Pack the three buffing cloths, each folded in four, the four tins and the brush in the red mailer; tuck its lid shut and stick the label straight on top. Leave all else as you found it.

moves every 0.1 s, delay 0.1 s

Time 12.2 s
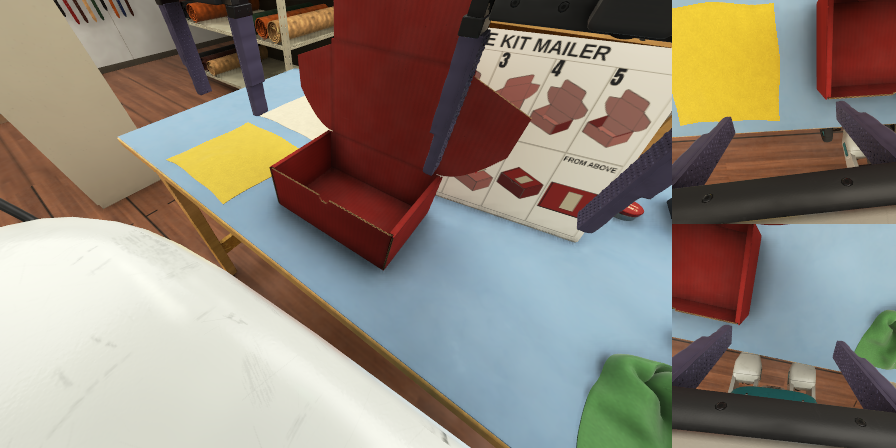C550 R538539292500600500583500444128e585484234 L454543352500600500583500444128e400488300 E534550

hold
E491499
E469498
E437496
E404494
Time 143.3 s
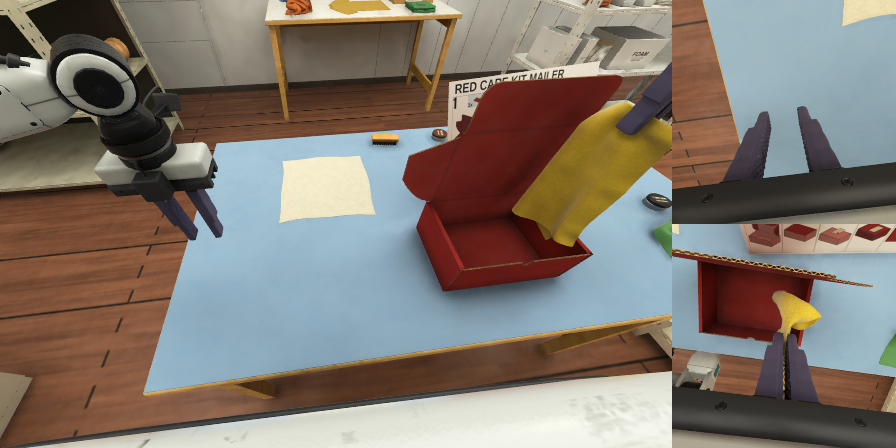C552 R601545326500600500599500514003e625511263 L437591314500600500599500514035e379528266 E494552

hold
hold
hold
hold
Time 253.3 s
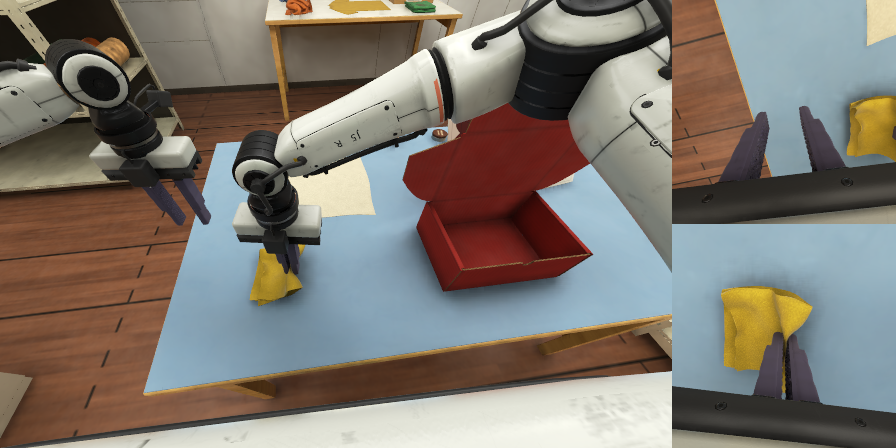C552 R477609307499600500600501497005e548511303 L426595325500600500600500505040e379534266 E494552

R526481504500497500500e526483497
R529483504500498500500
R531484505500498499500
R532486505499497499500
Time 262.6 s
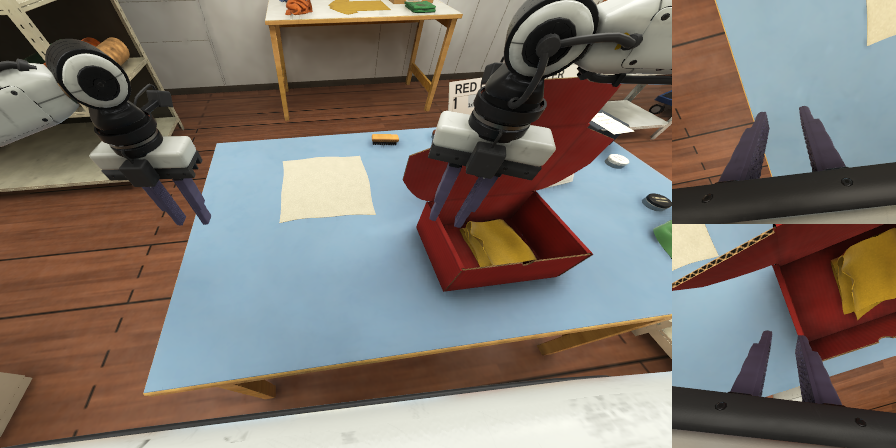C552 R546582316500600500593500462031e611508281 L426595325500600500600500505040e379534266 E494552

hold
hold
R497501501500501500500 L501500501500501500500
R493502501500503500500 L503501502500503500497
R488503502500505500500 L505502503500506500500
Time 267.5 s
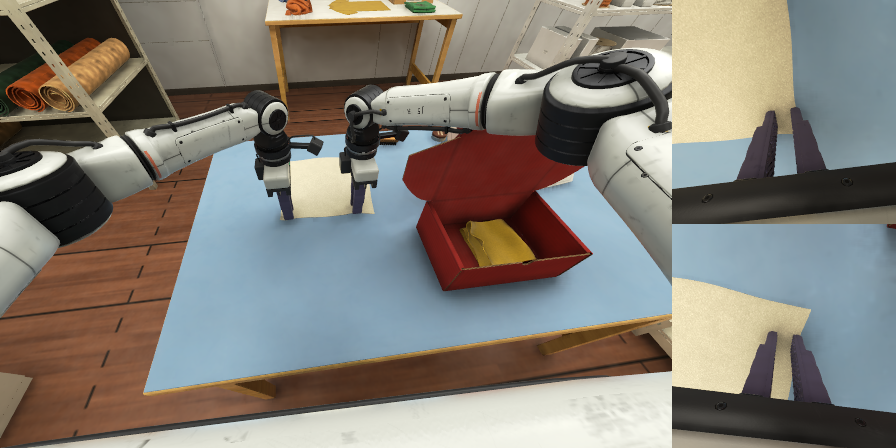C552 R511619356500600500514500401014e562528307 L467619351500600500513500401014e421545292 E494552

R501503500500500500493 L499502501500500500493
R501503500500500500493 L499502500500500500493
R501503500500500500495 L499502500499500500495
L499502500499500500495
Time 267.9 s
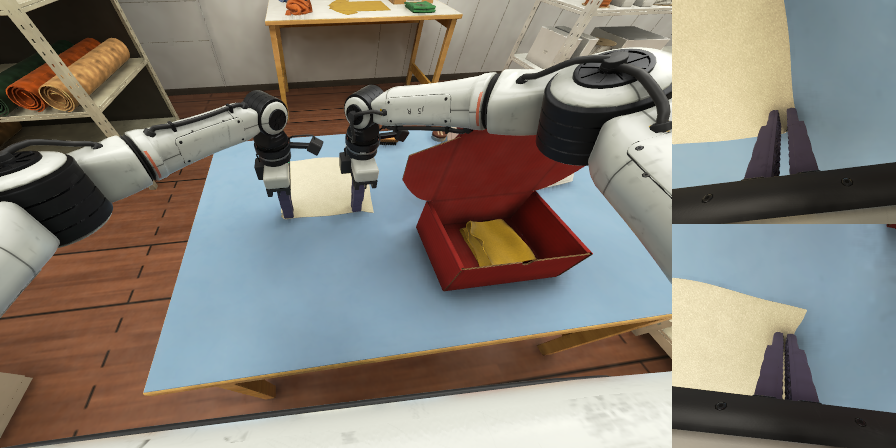C552 R511619356500600500514500401004e562528307 L467619351500600500513500401009e421545292 E494552

L499502500500499500495
hold
hold
hold
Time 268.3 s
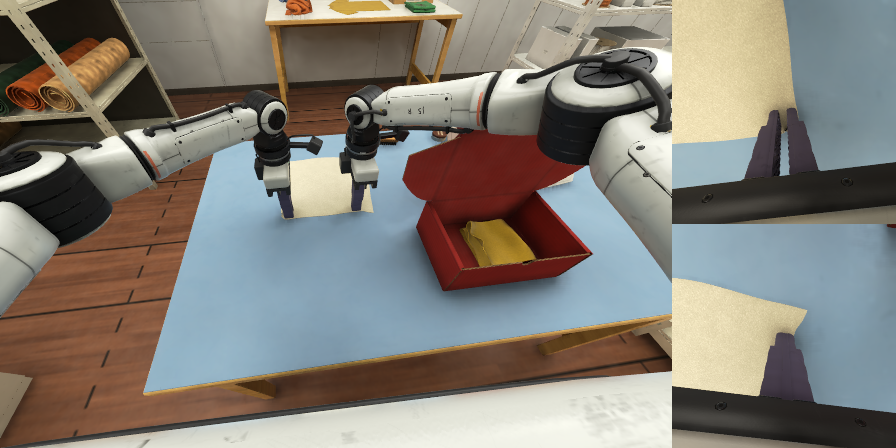C552 R511619356500600500514500401000e562528307 L467619351501600500514500401009e421545291 E494552

hold
hold
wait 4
R501501500499500500512 L499501500500500501509
R501500500499500500526 L499500501500500501521
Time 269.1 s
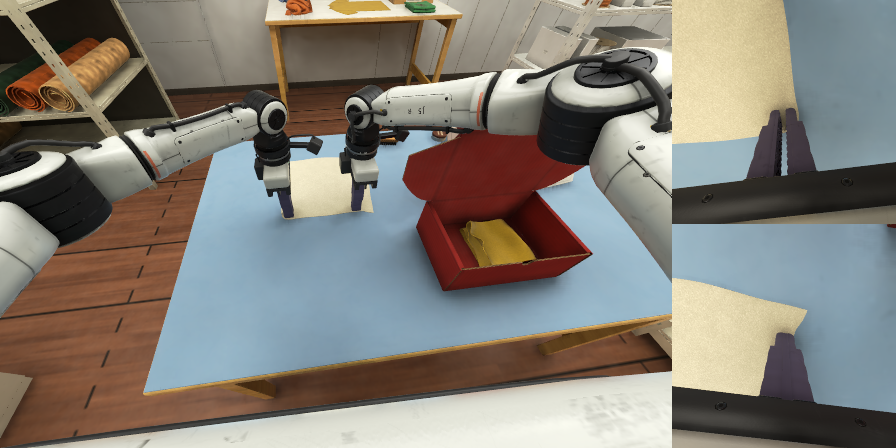C552 R511619356500600500514500401000e562528307 L467619351501600500514500401007e421545292 E494552

R500497501 L498498501
R500495503500500499540 L497497502499500500538
R499494505 L500494504
R499495506 L501494506
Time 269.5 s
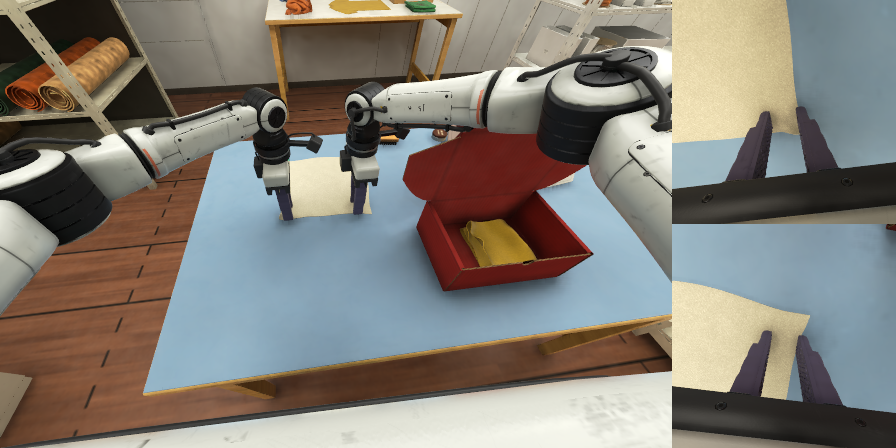C552 R511618357500600500514500401040e561527307 L467618352500600500514500401040e422544292 E494552

R499497507 L501497507
R499499507 L500499507
R499500504
hold
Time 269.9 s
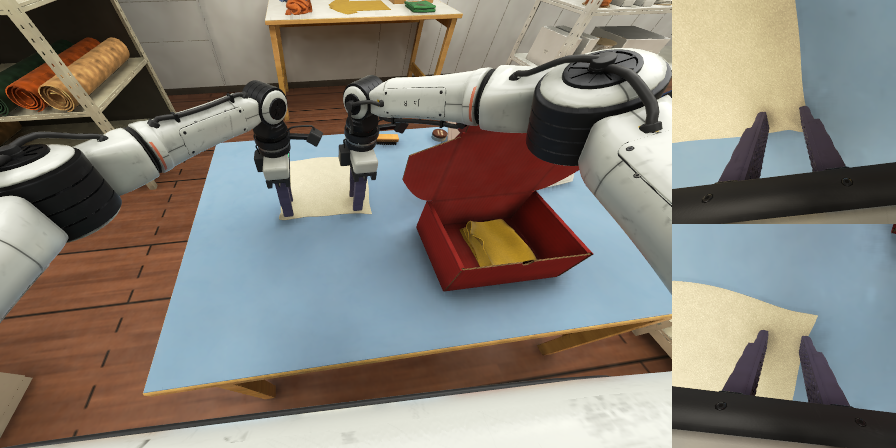C552 R511617360500600500514499401040e559528307 L467617354500600499514499401040e425543292 E494552

hold
hold
R500503500 L500503499
R500506499 L500506499
R500507498 L500507499e500500500
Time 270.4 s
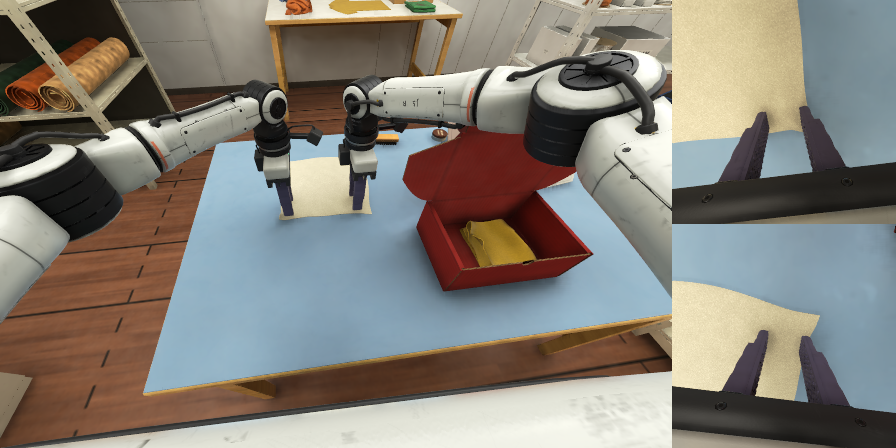C552 R511617360500600500514500401040e559529307 L467617354500600500514500401040e425544292 E494552

R500505499 L500506499
R501504500 L500503500
R500503500 L500503500
hold
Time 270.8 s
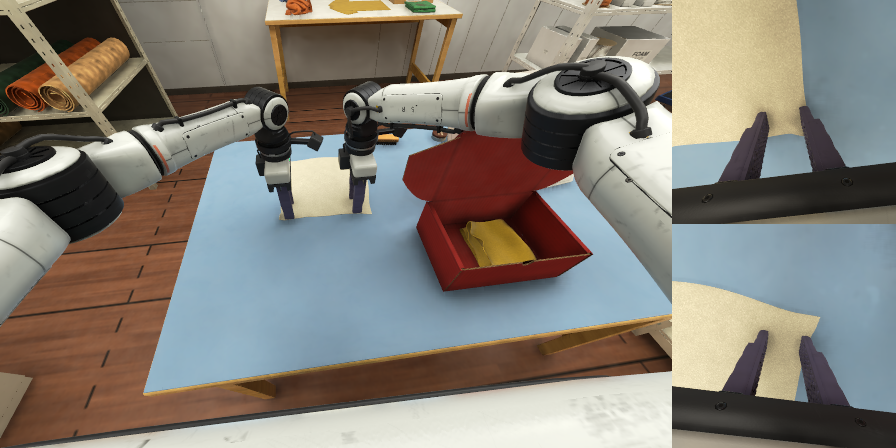C552 R511619359500600500514500401040e559530307 L467619354500600500514500401040e425544292 E494552

R500503500
R500503500500500500495 L500502500500500500495
hold
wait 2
R500503500500500500495 L500502500500500500495
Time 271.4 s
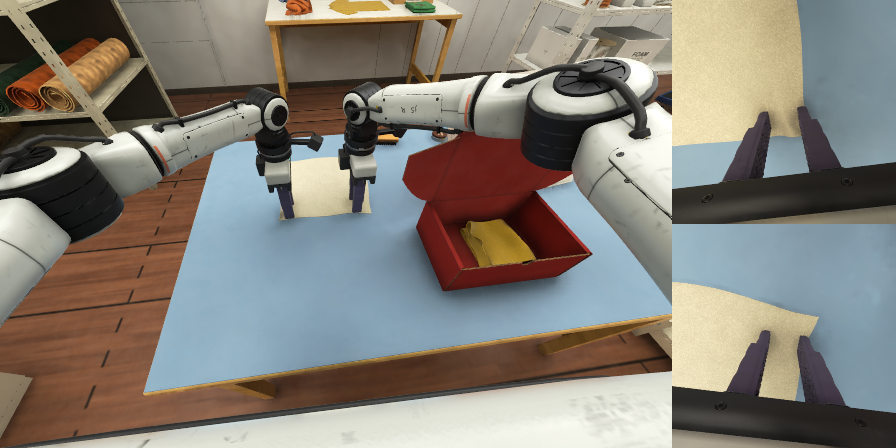C552 R511619360500600500514500401035e559530307 L467619354500600500514500401035e425544292 E494552

hold
hold
R500503500500500500495 L500502500500500500495
hold
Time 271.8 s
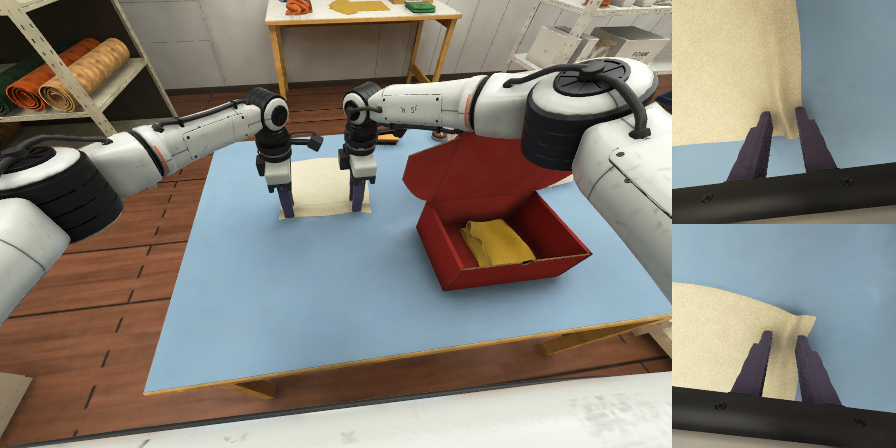C552 R510619360500600500514500401025e559530307 L467619354500600500514500401025e425544292 E494552

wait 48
R500503500500500500495 L500502500500500500495
hold
hold
hold
hold
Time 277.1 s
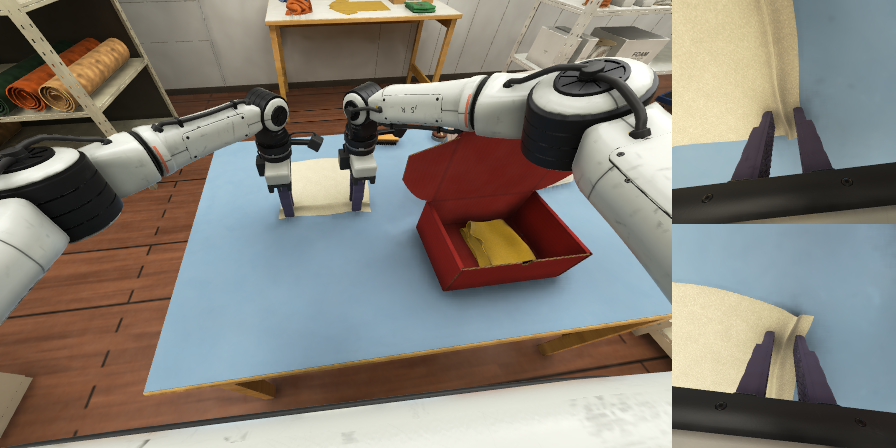C552 R510619360500600500514500401020e559530307 L467619354500600501514500401020e424544292 E494552

R501503500500500500497
hold
hold
R500503500500500500497 L499502500499500500495
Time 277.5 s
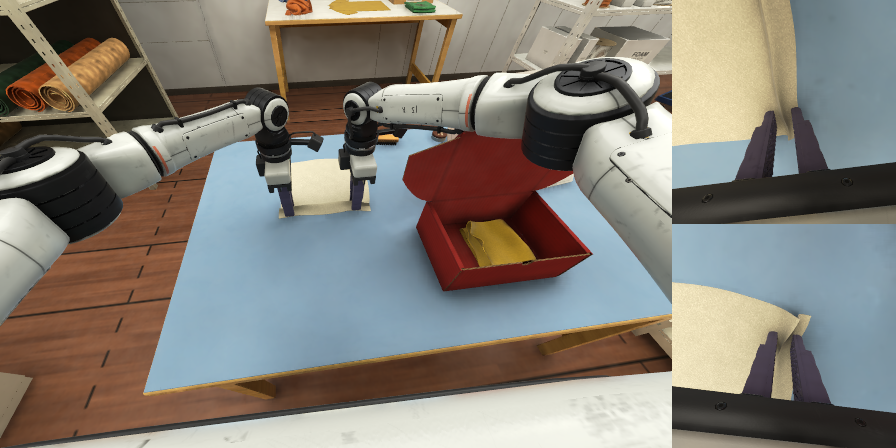C552 R510619359500600500514500401018e559530307 L467619354500600501514500401020e424544292 E494552

hold
hold
hold
R501503500500500500495 L500502501500500500495
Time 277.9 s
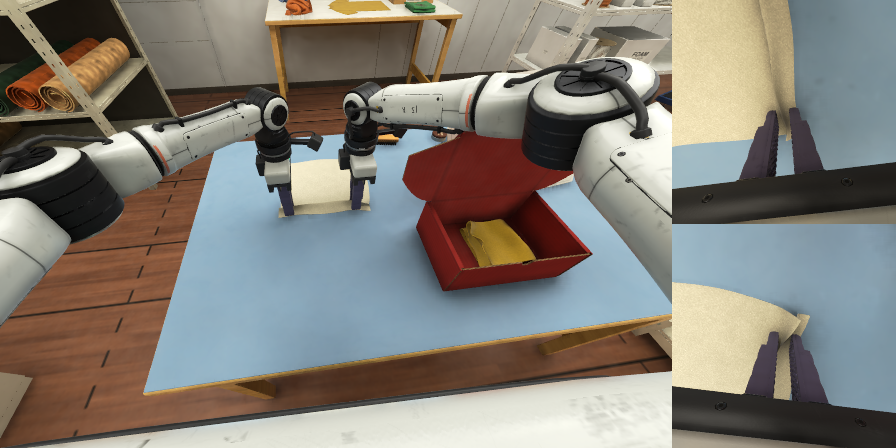C552 R510619359500600500514500401015e559530307 L467619354500600500514500401015e425544292 E494552

hold
hold
hold
hold
hold
hold
L500502500
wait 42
R501503500500500500495 L500502500500500500495
R501503500500500500495 L500502500500500500495
R500503500500500500495 L500502500500500500495
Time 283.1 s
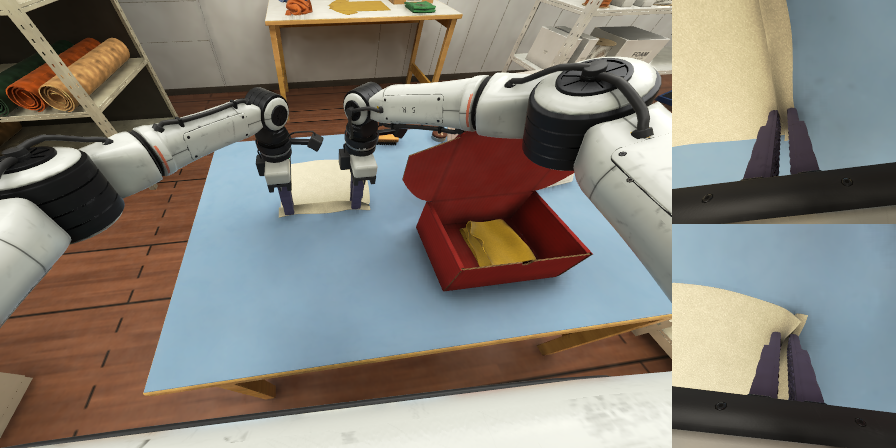C552 R511619359500600500514500401010e560530307 L467619354500600500514500401010e425544292 E494552

hold
hold
hold
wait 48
R499494496e501491500 L498494496
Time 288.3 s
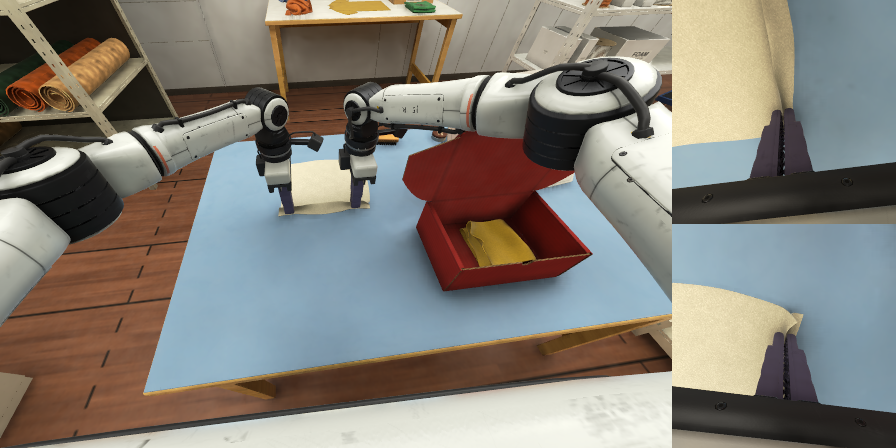C552 R510619360500600500514500401003e560530307 L467619354500600500514500401003e425544292 E494552

R497485492 L497485492
R495478488 L496477488
R494476484 L495475485
R494479482 L493479482
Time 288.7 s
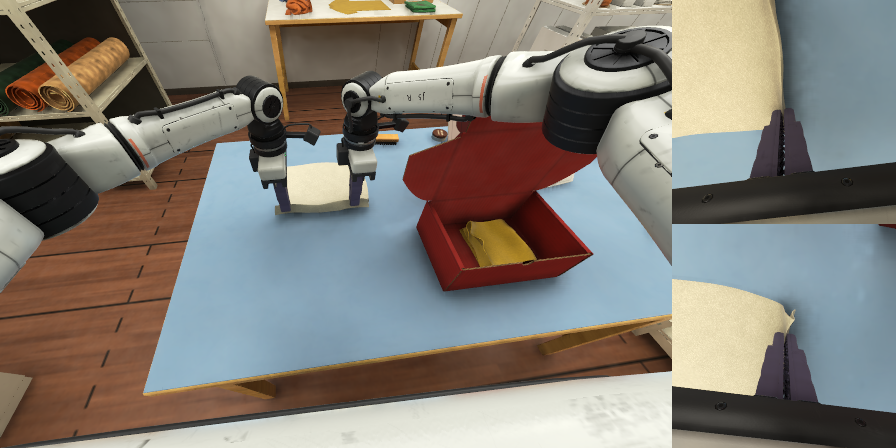C552 R508611354500600500514500401003e562522306 L465611349500600501514501401003e417540291 E494552

R494483481 L493484480
R493486479 L493486479
R493487477 L493487477e479492492
R493488476 L493488476
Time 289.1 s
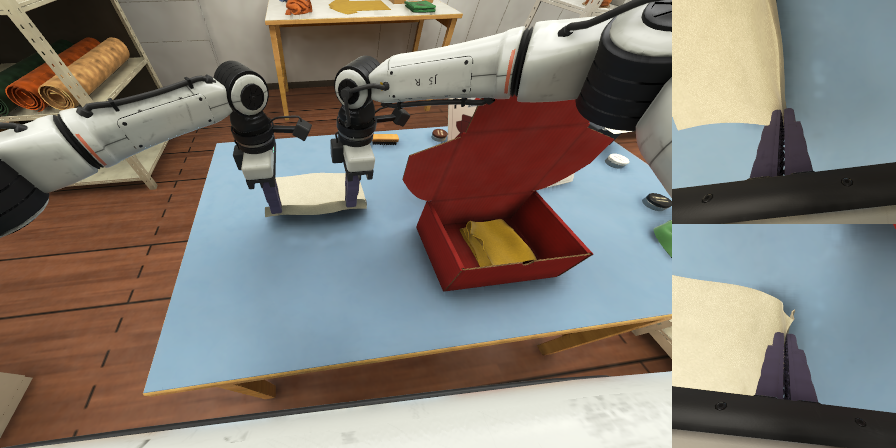C552 R506604345500600501514501401003e566515305 L462604340500600501514501401003e407537287 E494552

R494488476 L493489476
R495488476 L495488476
R497488476 L497488476
R498488476 L498488477
